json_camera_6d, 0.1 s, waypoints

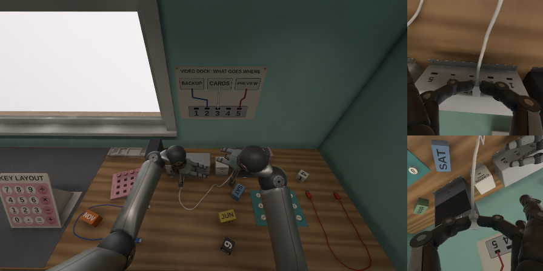R 139 116 682, 0 21 98, -90 -43 10, 7, tips 0 -15 129, 23 77 145, 0 10 131, -23 76 145. L -94 187 822, 4 48 88, -100 0 5, 8, tips 0 16 129, 23 -102 129, 0 -10 131, -23 -103 129. Base. Head 0 44. Camera 1554, 0 -72 -70
{"right": {"position": [0.139, 0.116, 0.682], "rotation": [-0.441, 0.877, -0.191, -0.898, -0.430, 0.098], "gripper": 0.007, "thumb": [0.000, -0.015, 0.129], "index": [0.023, 0.077, 0.145], "middle": [0.000, 0.010, 0.131], "ring": [-0.023, 0.076, 0.145]}, "left": {"position": [-0.094, 0.187, 0.822], "rotation": [-0.026, 0.877, -0.480, -0.999, -0.001, 0.052], "gripper": 0.008, "thumb": [0.000, 0.016, 0.129], "index": [0.023, -0.102, 0.129], "middle": [0.000, -0.010, 0.131], "ring": [-0.023, -0.103, 0.129]}, "base": [0.000, 0.000, 0.000], "head": [0.001, 0.768]}

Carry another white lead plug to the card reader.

{"right": {"position": [0.137, 0.127, 0.684], "rotation": [-0.442, 0.876, -0.194, -0.897, -0.431, 0.101], "gripper": 0.000, "thumb": [0.000, -0.008, 0.124], "index": [0.023, 0.076, 0.146], "middle": [0.000, -0.002, 0.124], "ring": [-0.023, 0.077, 0.145]}, "left": {"position": [-0.080, 0.222, 0.858], "rotation": [-0.041, 0.857, -0.513, -0.994, 0.018, 0.109], "gripper": 0.000, "thumb": [0.000, 0.009, 0.125], "index": [0.023, -0.106, 0.126], "middle": [0.000, 0.002, 0.123], "ring": [-0.023, -0.105, 0.127]}, "base": [0.000, 0.000, 0.000], "head": [0.018, 0.760]}
